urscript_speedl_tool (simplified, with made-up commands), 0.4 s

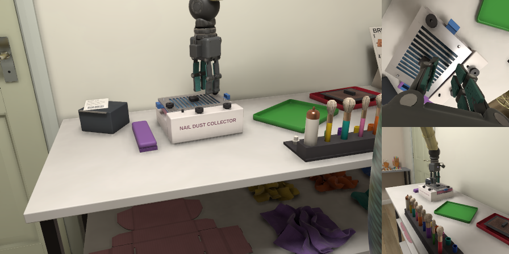R 37 249 970, 0 100 1, 64 1 -77, 40. Base. Camera 387, -2 37 93, 100 4 0

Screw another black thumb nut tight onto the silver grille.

speedl(in_tool([-0.115, 0.066, 0.000, -0.01, -0.02, -1.76]), a=5)
rq_move(163)
set_base([0.000, 0.000, 0.000])
